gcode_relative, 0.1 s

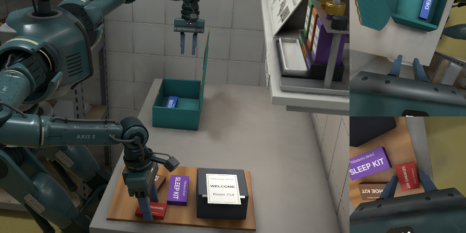R 427 -423 824, 20 -1 -98, -4 -100 0, 59. L 430 350 946, 0 -18 -98, -100 -1 0, 30. Base. Camera 586 -1295 1555, -11 87 -48, 99 13 2

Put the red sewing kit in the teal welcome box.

T1 G91 G1 X-0.6 Y0.6 Z-0.3 A0.0 B0.0 C0.0 S55.6
